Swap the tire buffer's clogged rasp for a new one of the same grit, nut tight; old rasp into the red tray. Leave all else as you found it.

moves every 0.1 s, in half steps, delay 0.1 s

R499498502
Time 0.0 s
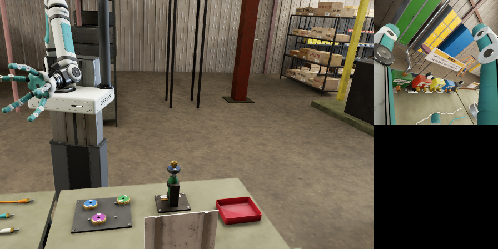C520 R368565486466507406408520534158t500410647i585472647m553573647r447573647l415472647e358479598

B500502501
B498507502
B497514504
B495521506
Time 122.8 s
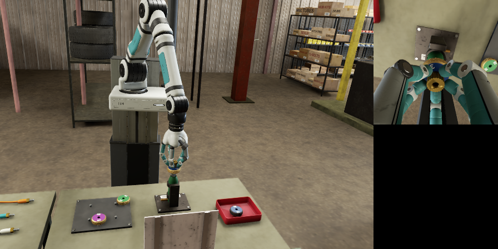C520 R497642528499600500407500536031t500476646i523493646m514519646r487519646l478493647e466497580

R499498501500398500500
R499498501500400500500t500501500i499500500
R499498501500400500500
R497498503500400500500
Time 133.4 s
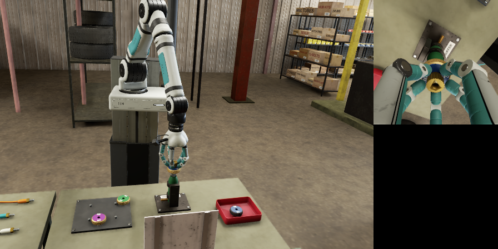C520 R497642528500600500504500600032t500476647i523492647m514519646r486520647l476492646e466497580

R497498503500460500500
hold
R499498501499498499500
hold
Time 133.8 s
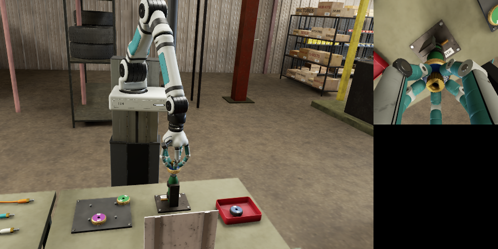C520 R497642528500600500479500598032t500476647i523492647m514519646r486520647l476492646e466497580

R497498503500500500500t500501500i499501500r500499500
Rt500504500i496502500m498497500r502496500l504502500
R499498501500502500500t500505500i495502500r503496500
R499498501500504500500t500505500i495502500m497496500r503496500l504502500
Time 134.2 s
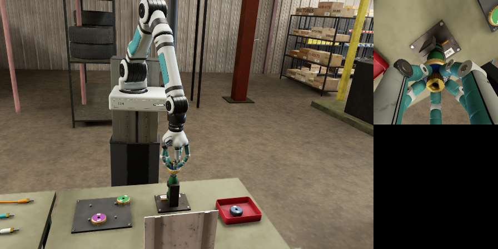C520 R497642528500600500479500598027t500479647i520494647m513518646r487517647l479493647e466497580

R497498503500508500500t500505500i495502500m497496500r503496500l505502500
R497498503500516500500t500500499i499500500m497496500r500499500l505501500
R497498503500526500500t500502499i498501499m499499500r501498499l501500500
R497500503500542500500t500506497i493502496m496495497r505493496l506502497
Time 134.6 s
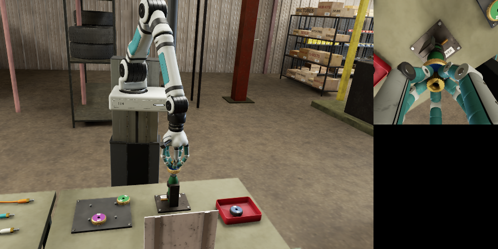C520 R497642528500600500491500600024t500480647i519494648m512516648r488517648l481494648e466497580

R497500503500558500500t500510496i487504494m494491494r508489494l510503494
R497498503500576500500t500512495i485505492m492488492r510487492l514505492
R497498503500590500500t500511494m492489492
R497498503500596500500l513504493
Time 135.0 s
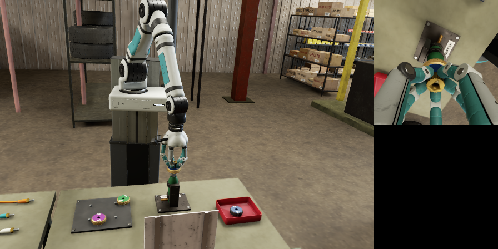C520 R497642528500600500546500589021t500481647i517494647m511515646r489516647l482495646e466497580

R497498503500598500500l513503493
R499498501499600501500t500510495m491490493
R499498501499600501500
R499498501499600499500
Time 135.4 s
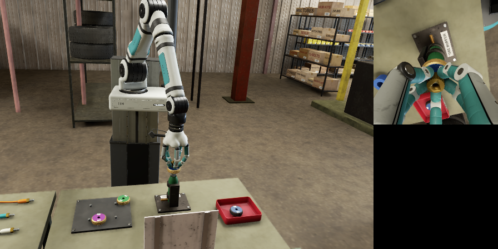C520 R497642528499600500594501533021t500481647i517494647m511515646r489516647l482495646e466497580

R497498503499600499500
R497498503500600500500
R499498501500600500500
R497498500500600500500
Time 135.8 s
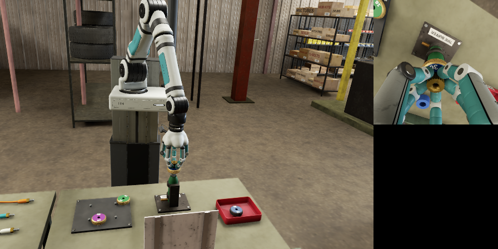C520 R497642528499600500591500458021t500481647i517495647m511515646r489516647l482495646e466497580

R496498501499598499500
R496498501499598499500
R496498501500600500500
R496498501500590500500
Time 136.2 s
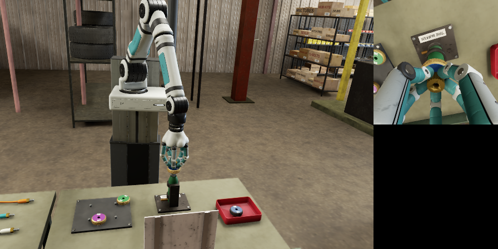C520 R497643528500600500536500407022t500481647i517495647m511515646r489516647l482495646e466497580

R497498503500572500500l513502493
R497498503500546500500
Ri487507492m488492493r506486492l514500493
R497498503499504499500
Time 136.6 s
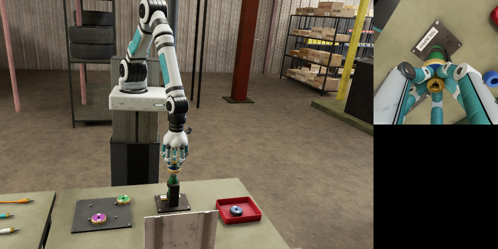C520 R497643528499600500501500400021t500482647i517492647m513514646r491516647l482496646e466497580

Ri487509492l514498493
hold
Rt500509496i488507493m490492494r505488493l512500494
R496498501500500500500t500504498i495504497m495497497r502494497l506500497
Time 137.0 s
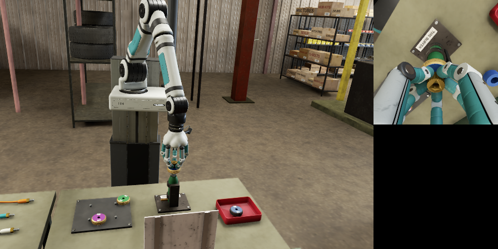C520 R497643528500600499501499400021t500482647i517493647m513514646r491516647l482496646e466497580

R496498501500498500500t500499500i500499500m501500500r501500500l500501500
R497498503500494500500r500501500l499500500
R499498501500488500500t500499500i500500499m500501500r499501500
R499498501500478500500i500500499l499499500
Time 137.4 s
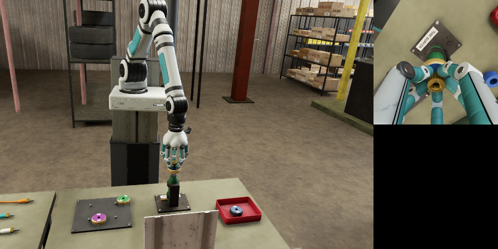C520 R497642528500600500506500400025t500480647i519492647m514515647r490518647l480496646e466497580

R497498503500464500500t500498500i501500500m500502500r499501500l498499500
R497498503500446500500t500496500i504498500m502503500r498504500l496499500
R499498501500430500500i504498500
R499498501500422500500r498503500l498499500
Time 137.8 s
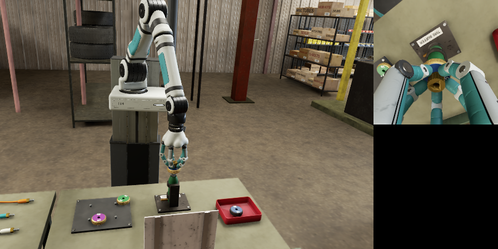C520 R497642528500600500545500410031t500476647i522491647m515518647r488520647l478494646e466497580

R497498503500420500500i502500500m500501500r498500500
R497498503500420500500i501501500m499501500l500499500
R499498501500420500500m499501500l500499500
R499498501500428500500m499501500l500499500
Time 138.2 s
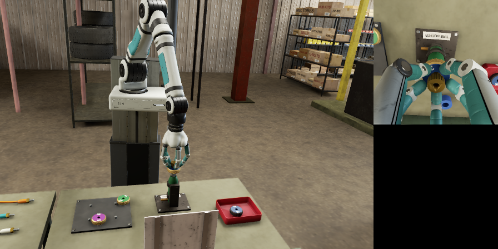C520 R497642528500600500588500453033t500475647i523492647m515519647r486521647l477494646e466497580

R499498501500440500500i500501500
R497498503500462500500
R497498503500484500500
hold
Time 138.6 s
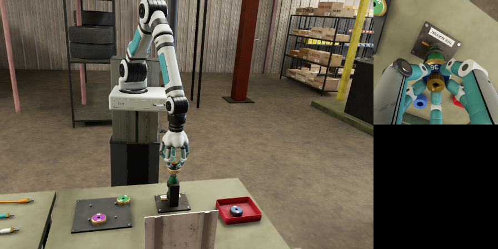C520 R497642528500600500598500482033t500475647i524492647m514519647r486521647l477493646e466497580

hold
R499498501499502499500t500504500i497501500m498498500r501497500l502500500
R499498501499504499500t500506500i495502500m497496500r503495500l505501500
R497498503500504500500t500506500i494502500m497496500r503495500
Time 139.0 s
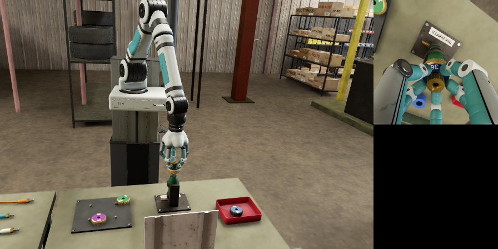C520 R497642528500600500598500481028t500478647i522493647m513518647r487519647l479493647e466497580

R497498503500504500500t500506500i494502500m497496500r504495500l505501500
R499498501500508500500t500501499i494502500m496495500r501498499l505502500
R499498501500514500500t500506497i493502496m496494496r505493496l506502497
R499500501500522500500t500514492i482506489m489485489r511484489l517505490
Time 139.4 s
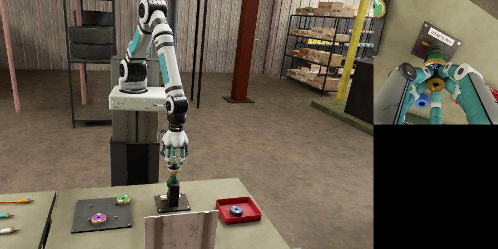C520 R497642528500600500597500474023t500480647i518494648m512515648r489517648l481494648e466497580

R497500503500528500500t500521487i473509480m483478481r516476481l526508481
R497498503500534500500t500523486i472510479m482478480r517474479l528508480
R499496501500540500500m481479481r515474480l527506481
R499496501500542500500t500521487i474512481m480480481l527504482
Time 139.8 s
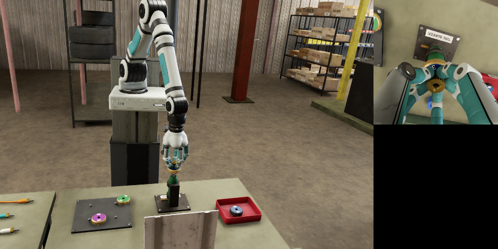C520 R497643528500600500587500451020t500482646i516492646m514512646r492517646l482498646e466497580

R499496501499540499500m478481481r513473481l528501482
R499496501499540499500i475515481m476483481r511473481l528499482
R499496501500542500500
R499496501500542500500i476517480m475484481r510472481l528497482
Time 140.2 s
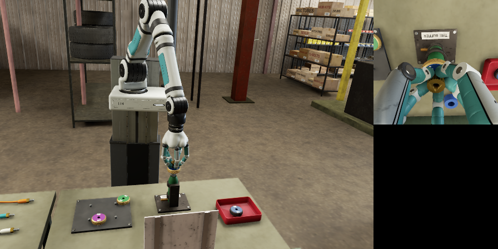C520 R497643528500600500568500426020t500482646i515491646m515511646r493517646l482498645e466497580

R499496501500540500500
R497496503500542500500i476518480m474485481r509471481l529495482
R499496501499540499500
R499496501499530499500i477519481m473485481r508471481l530494482
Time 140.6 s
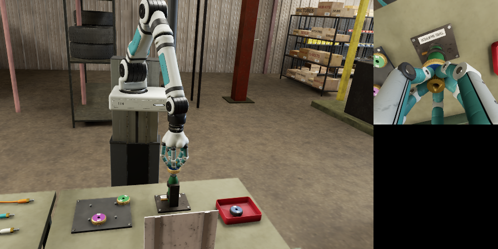C520 R497643528500600500543500410020t500482646i516492646m513512646r491516646l482496646e466497580

R496496501500520500500
R496496501500516500500
R496496501500516500500
R496496501500516500500
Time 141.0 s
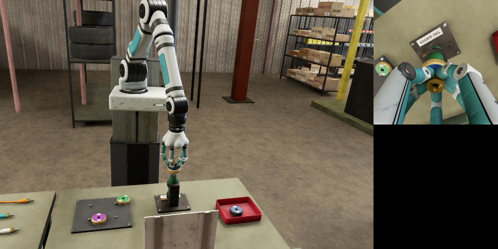C520 R497643528500600500531500405020t500482646i516493646m512513646r490516646l482496646e466497580

R496496501500516500500
R496496501500526500500i477519480m474485481r510472480l531495480
R496496501500536500500
R496496501499528499500
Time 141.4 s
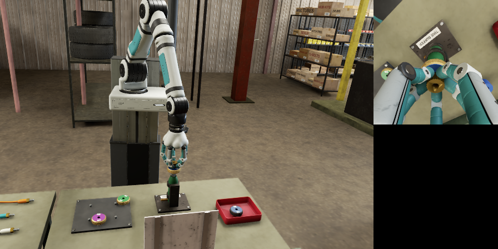C520 R497643528499600500514500401020t500482646i516493646m513513646r491516646l482496646e466497580

R496496501499516499500
R496496501500512500500i477520481m473486481r509471480l531493480
R496496501500510500500
R496496501500510500500
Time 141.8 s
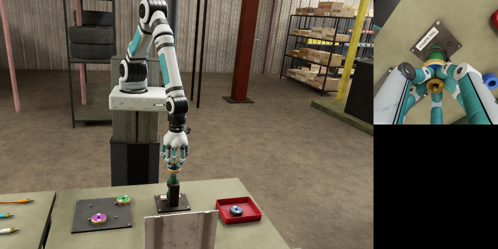C520 R497643528500600500506500400020t500482646i516493646m513513646r491516646l482496646e466497580

R496496501500512500500t501521487i478521481m472487481r508470480l531492480
hold
hold
Rt501516490i480514485m479487485r510478485l526497484
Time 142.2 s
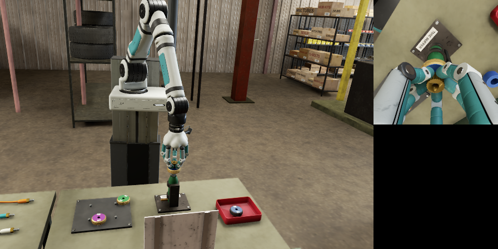C520 R497643528500600500502500400020t500482646i516493646m513513646r491516646l482496646e466497580

R496496501500502500500t500506497i494505496m493496496r502491496l509499496
Rt500499500i501500500m500501500r499500500l500499500
R497492503500500500500r499500500l499499500
R497480503m499501500r499500500
R497462503499502499500t500500499i500501499m499501499r499500499l499499499
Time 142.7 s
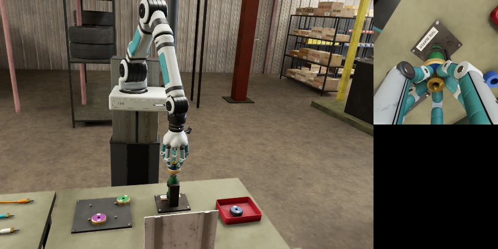C520 R497641528499600500503500400024t500480647i518491647m515514647r490517647l480495646e466497581

R497440503495502497500t500498499i502500499m500502499r498502499l498499499
R497426505489500494500t500493499i506499499m502506499r495505499l494497500
R494424511482500489500t500490501i510498501m504509501r493507501l491496501
R489424515474500486500t500489501i512498501m506511501r492509501l489495501
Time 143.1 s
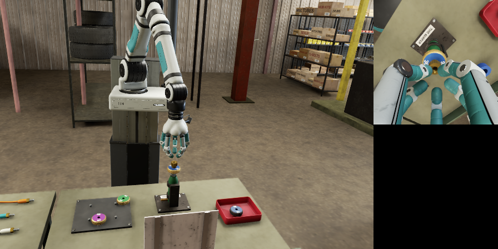C520 R497627529505600492502491400034t500474646i523491646m516519646r486521646l476493646e459488593

R488428519471500483500t500489501i512497501m506511501r492509501l488495501
R487434522471500483500t500489500i512497500m507511500r492510500l488495500
R486440520474500486500t500490500i511497500m506510500r493509500l489496500
R486446520478500487500l493498500
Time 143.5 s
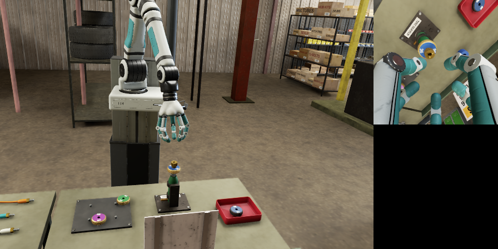C520 R494612532517594470500470405062t500461647i536488647m523531646r477532647l462488646e447480612

R489458518486500491500
R492472512493500495500l499500500
R494486505496500498500
hold
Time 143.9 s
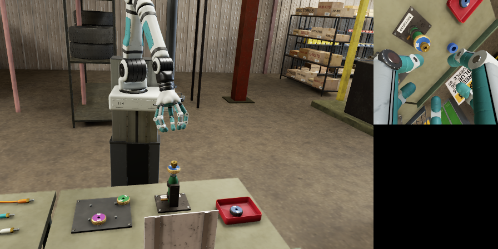C520 R493605535521591463498463407070t500458647i541487647m525535646r475535647l459487647e441479622

R497498500
hold
hold
hold
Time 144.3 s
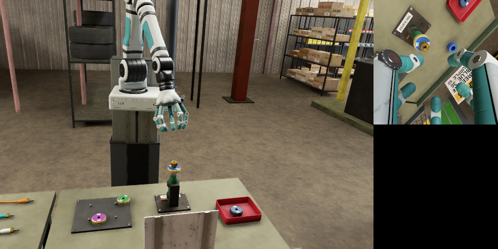C520 R493605535521591463498463407070t500458647i541487647m525535646r475535647l459487647e441479622

hold
hold
hold
hold
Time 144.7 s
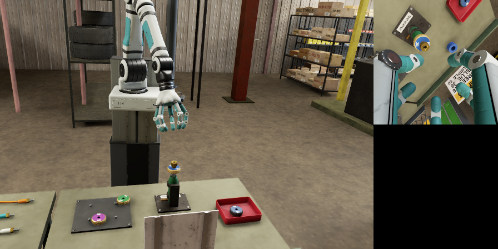C520 R493605535521591463498463407070t500458647i541487647m525535646r475535647l459487647e441479622

hold
hold
hold
hold
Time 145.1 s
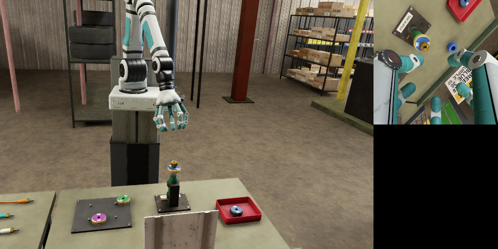C520 R493605535521591463498463407070t500458647i541487647m525535646r475535647l459487647e441479622

done
